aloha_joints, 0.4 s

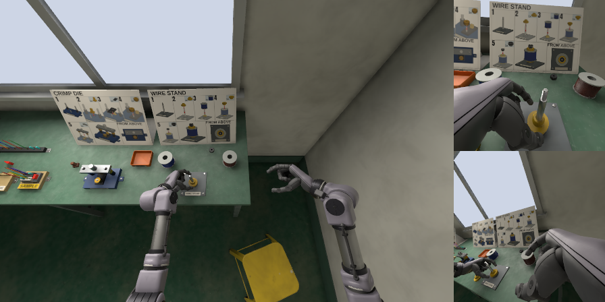R joints -7 23 121 65 -62 24, 440 -172 232, -7 82 -57, 100 9 0, 36, tips 15 11 124, 24 82 126, 5 44 74, -11 40 66, -27 38 59. L joints -1 -1 90 22 -48 23, 501 183 42, 12 -58 -80, -95 -30 8, 36, tips 15 -12 124, 24 -81 126, 5 -44 74, -11 -40 65, -27 -37 59. Torso joints 578. Base. Head 0 62. Camera 224 0 872, 47 0 -88, 0 -100 0
[-0.012, -0.013, 1.573, 0.378, -0.834, 0.395, 0.37, 0.015, -0.012, 0.124, 0.024, -0.081, 0.126, 0.005, -0.044, 0.074, -0.011, -0.040, 0.065, -0.027, -0.037, 0.059, -0.117, 0.398, 2.104, 1.133, -1.087, 0.426, 0.38, 0.015, 0.011, 0.124, 0.024, 0.082, 0.126, 0.005, 0.044, 0.074, -0.011, 0.040, 0.066, -0.027, 0.038, 0.059, 0.578, 0.000, 0.000, 0.000, 0.001, 1.082]

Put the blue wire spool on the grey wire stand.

[0.012, 0.143, 1.588, 0.522, -0.761, 0.521, 0.60, 0.015, 0.004, 0.124, 0.025, -0.097, 0.126, 0.005, -0.044, 0.074, -0.011, -0.040, 0.065, -0.027, -0.037, 0.059, -0.116, 0.398, 2.104, 1.132, -1.087, 0.426, 0.38, 0.015, 0.011, 0.124, 0.024, 0.082, 0.126, 0.005, 0.044, 0.075, -0.011, 0.040, 0.066, -0.027, 0.038, 0.059, 0.578, 0.000, 0.000, 0.000, 0.000, 1.082]
